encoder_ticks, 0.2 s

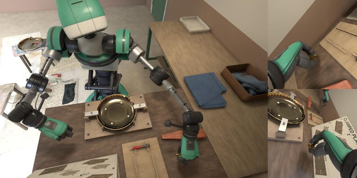R joints 81 16 -36 72 73 -93 -38, 620 -41 121, 0 0 -100, 20 98 0, 9, tips 15 35 125, 24 58 125, 6 60 126, -10 43 56, -22 42 51. L joints 79 49 -28 51 57 -71 -14, 688 519 80, 1 0 -100, -100 -1 -1, 9, tips 15 -33 124, 24 -56 125, 5 -58 125, -10 -42 56, -22 -41 51. Torso joints 141. Base. Camera 841 286 796, -60 -1 -80, -4 100 2
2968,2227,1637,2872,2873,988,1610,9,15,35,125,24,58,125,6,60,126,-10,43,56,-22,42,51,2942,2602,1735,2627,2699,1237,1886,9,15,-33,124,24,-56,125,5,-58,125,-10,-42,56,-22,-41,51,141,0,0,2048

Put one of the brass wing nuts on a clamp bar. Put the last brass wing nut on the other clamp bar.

2968,2226,1636,2874,2872,988,1612,0,17,54,118,22,48,121,6,50,121,-10,42,56,-21,41,51,2941,2603,1736,2626,2701,1238,1884,0,17,-50,118,22,-47,122,5,-50,121,-10,-43,55,-21,-41,52,141,-1,1,2050
